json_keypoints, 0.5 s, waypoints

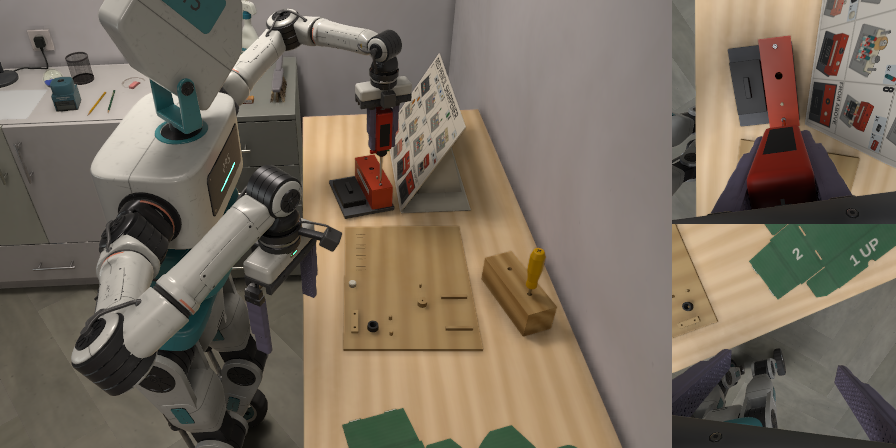R 331 -308 301, 0 0 -100, -36 -93 0, 128. L 431 374 213, 0 -1 -100, 91 42 -1, 42. Base. Camera 531 -1002 1094, -12 76 -64, 99 14 -3
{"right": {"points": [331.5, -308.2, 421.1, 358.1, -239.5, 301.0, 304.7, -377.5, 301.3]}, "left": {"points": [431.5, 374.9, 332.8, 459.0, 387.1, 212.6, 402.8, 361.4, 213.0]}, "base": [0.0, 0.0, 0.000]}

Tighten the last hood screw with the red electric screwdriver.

{"right": {"points": [329.9, -310.1, 421.0, 356.8, -241.1, 301.0, 303.3, -379.1, 301.0]}, "left": {"points": [455.0, 415.8, 364.0, 479.4, 425.5, 244.0, 431.8, 404.1, 244.0]}, "base": [-0.1, 0.0, 0.000]}
